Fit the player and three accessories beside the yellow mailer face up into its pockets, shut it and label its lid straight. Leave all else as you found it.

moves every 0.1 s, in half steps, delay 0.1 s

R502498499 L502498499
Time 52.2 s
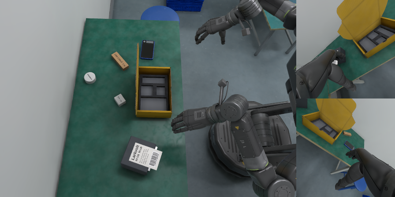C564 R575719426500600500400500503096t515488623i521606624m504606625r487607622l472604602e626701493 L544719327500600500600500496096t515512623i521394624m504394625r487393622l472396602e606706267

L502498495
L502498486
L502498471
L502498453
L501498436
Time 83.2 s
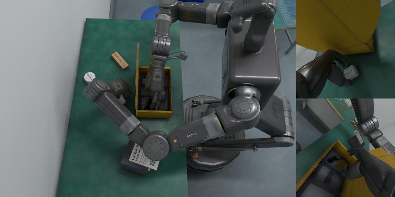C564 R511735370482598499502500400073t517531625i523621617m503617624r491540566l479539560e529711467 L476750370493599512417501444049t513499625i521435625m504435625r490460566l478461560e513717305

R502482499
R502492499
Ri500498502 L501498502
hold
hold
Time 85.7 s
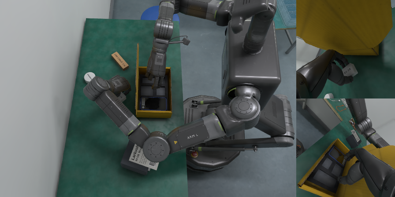C564 R513728389481598500498500400064t515508625i523586625m506587626r491540566l479539560e538708485 L475738371491599511428501431033t516488625i523439624m505440623r490460566l478461560e512712302

R506474616500508500500e573484589 L500386509500446500500
R501478615500508500500e578484580 L501388511500446500500
R491478617501508502500 L502386510500446500500
R482484612503506501500 L505386511500448500500
R467490608503508501500 L511388508500446500500
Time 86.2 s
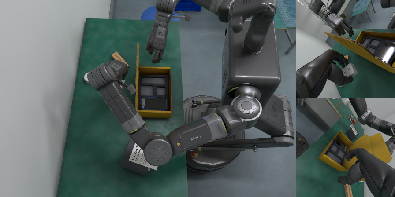C564 R513722418479598501491499400064t515507625i523586625m506587626r491540566l479539560e557705505 L475710373487599506466501406033t516488625i523439624m505440623r490460566l478461560e511699298

R449498593500508500500 L515388508500446500500
R431504579501508502500 L524392509500446500500
R415516554503506501500 L537398509500446500500
R404524530503506501500 L553410508500446500500e507434492
R399528501501508502500e444508462 L570434507501446502500
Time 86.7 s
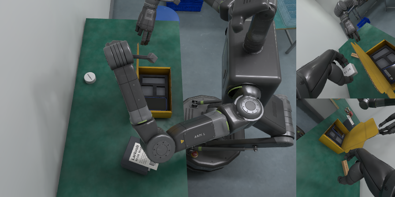C564 R496724438479598503485500401064t515507625i523586625m506587626r491540566l479539560e559706506 L480684376486599499512501401033t516488625i523439624m505440623r490460566l478461560e511683298

R396528481502508504500e438506452 L583460507500446500500
R398524457502508504500 L593492509502446499500
R406522441502508504500 L592522507502446499500
R410518427502508504500 L583554507500446500500
R415516418500508504500 L573572510499446498500
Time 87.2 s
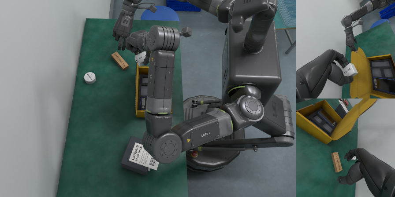C564 R471731431479598505479500402064t515507625i523586625m506587626r491540566l479539560e542708491 L501681377487599493555501417033t516488625i523439624m505440623r490460566l478461560e514675295

R415518414500508504500 L557588513501446497500e496490515
R417522413500508504500 L542596513502446499500e498480519
R418524415502508504500 L527602511502446499500e498474523
R419522417502508504500 L520604510502446499500e494472534
R421522422 L517606508500446500500e493466545
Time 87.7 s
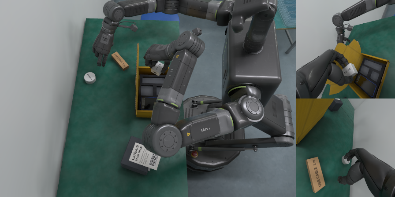C564 R450737411478597507472500404064t515507625i523586625m506587626r491540566l479539560e527706467 L512705380492599488587501450033t516488625i523439624m505440623r490460566l478461560e513670301

R430520431500506504500 L516604506500448500500e490472558
R450514446 L519598502500450500500e490478567
R468510464499504503500 L520586500500454500500
R484500481 L515562499500466500500e497480555
L513542500502478499500e501482535
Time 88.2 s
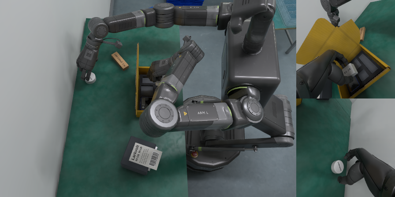C564 R436742398477597507469500405064t515507625i523586625m506587626r491540566l479539560e522703448 L516729381498599486600501491033t516488625i523439624m505440623r490460566l478461560e510666316

L506516499
L504506500500496500500
R502498499
hold
hold
